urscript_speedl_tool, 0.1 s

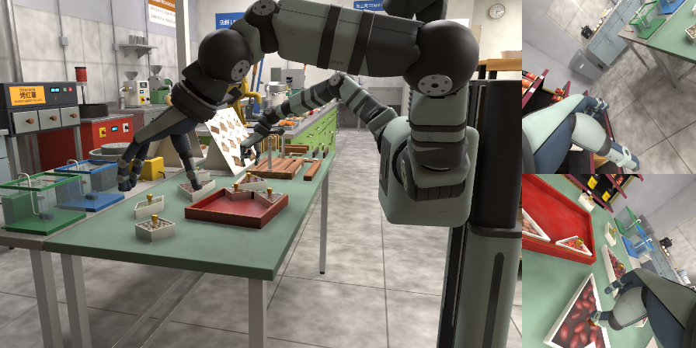R -43 310 1467, 0 100 0, -92 -1 -40, 22, tips 12 15 105, 13 63 106, 6 36 62, -8 34 56. L -144 148 563, -1 100 1, 100 1 -8, 81, tips 13 10 103, 18 -89 104, 3 -89 105, -11 -90 102. Base. Camera 411, 0 23 97, 100 0 0

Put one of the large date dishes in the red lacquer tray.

speedl(in_tool([-0.081, -0.004, 0.040, 0.00, 0.07, 0.16]), a=5) # right
rq_move(184) # right
set_thumb([0.000, 0.000, 0.000]) # right
set_index([0.000, 0.000, 0.000]) # right
set_middle([0.000, 0.000, 0.000]) # right
set_ring([0.000, 0.000, 0.000]) # right
speedl(in_tool([0.000, 0.000, 0.000, 0.00, 0.00, 0.00]), a=5) # left
rq_move(0) # left
set_thumb([0.000, 0.000, 0.000]) # left
set_index([0.000, 0.000, 0.000]) # left
set_middle([0.000, 0.000, 0.000]) # left
set_ring([0.000, 0.000, 0.000]) # left
set_base([0.000, 0.000, 0.00])
